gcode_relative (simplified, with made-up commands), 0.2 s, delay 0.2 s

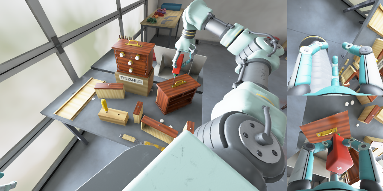R 392 -572 1152, 1 3 -100, 86 50 3, 35, tips 0 -18 144, 23 17 145, -29 10 145. L 405 268 1050, 28 -14 -95, 95 -8 29, 43, tips 0 30 147, 26 -15 147, -26 -15 147. Base. Head -40 47. Camera 86 -53 1510, 52 -44 -73, -64 -77 0

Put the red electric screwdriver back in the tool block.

T1 G91 G1 X-0.2 Y0.3 Z4.2 A0.0 B0.0 C0.0 S20.4
T1 M100 (middle) 0.2 1.1 0.0
T2 G91 G1 X0.0 Y0.0 Z0.0 A0.0 B0.0 C0.0 S43.2
